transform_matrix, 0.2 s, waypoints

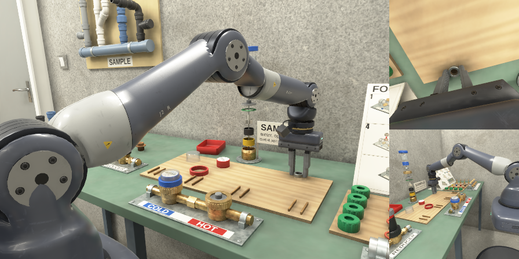R 699 -167 22, -1 0 -100, 1 100 0, 27. Base. Camera -89 -372 340, 79 57 -23, 58 -81 -4
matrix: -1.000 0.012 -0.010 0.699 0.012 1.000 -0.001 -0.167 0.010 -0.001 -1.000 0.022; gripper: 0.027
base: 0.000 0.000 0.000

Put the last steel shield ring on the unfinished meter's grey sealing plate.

matrix: -1.000 0.012 -0.010 0.696 0.012 1.000 -0.001 -0.167 0.010 -0.001 -1.000 0.026; gripper: 0.017
